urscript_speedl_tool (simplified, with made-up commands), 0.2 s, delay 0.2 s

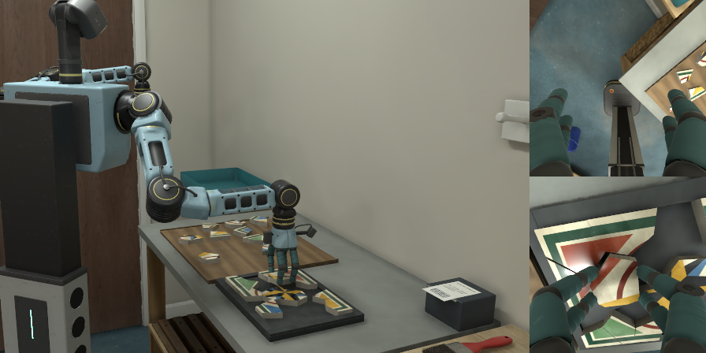R 56 589 1452, 0 100 0, 29 0 -96, 42, tips 18 -29 130, 19 29 130, -19 33 131, -19 -33 131. L -433 309 2073, 0 100 0, 94 0 -34, 112, tips 19 66 131, 19 -66 131, -19 -66 131, -19 66 131. Base. Camera 636, 0 22 98, 100 -2 0

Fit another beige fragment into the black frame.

right: speedl(in_tool([0.001, -0.003, 0.001, 0.00, 0.00, 0.00]), a=5)
right: rq_move(194)
right: set_thumb([0.000, 0.000, 0.000])
right: set_index([0.000, 0.000, 0.000])
right: set_middle([0.000, 0.000, 0.000])
right: set_ring([0.000, 0.000, 0.000])
left: speedl(in_tool([0.000, 0.000, 0.000, 0.00, 0.00, 0.00]), a=5)
left: rq_move(0)
left: set_thumb([0.000, 0.000, 0.000])
left: set_index([0.000, 0.000, 0.000])
left: set_middle([0.000, 0.000, 0.000])
left: set_ring([0.000, 0.000, 0.000])
set_base([0.000, 0.000, 0.00])
